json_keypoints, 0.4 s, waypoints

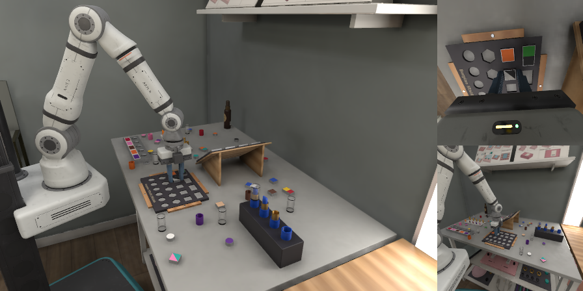R 351 -264 21, 0 0 -100, 95 -31 0, 29. Base. Camera -196 -1058 567, 63 66 -40, 72 -69 1
{"arm": {"points": [350.8, -264.2, 141.4, 327.1, -256.5, 21.5, 374.0, -272.0, 21.4]}, "base": [0.0, 0.0, 0.000]}

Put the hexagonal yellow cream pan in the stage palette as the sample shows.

{"arm": {"points": [353.0, -254.2, 164.7, 325.5, -246.8, 44.8, 379.9, -261.5, 44.6]}}
